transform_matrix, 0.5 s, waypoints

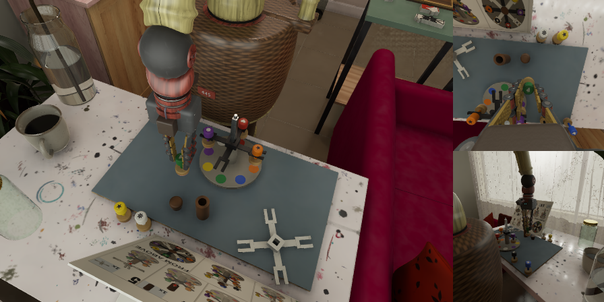R 474 86 133, 0 -1 -100, 18 -98 1, 24. Camera 782 331 680, -55 -23 -80, -45 89 5
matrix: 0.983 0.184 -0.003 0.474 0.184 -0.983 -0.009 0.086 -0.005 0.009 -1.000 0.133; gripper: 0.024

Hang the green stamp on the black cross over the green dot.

matrix: 0.889 0.458 -0.003 0.467 0.458 -0.889 -0.005 0.166 -0.005 0.003 -1.000 0.128; gripper: 0.021
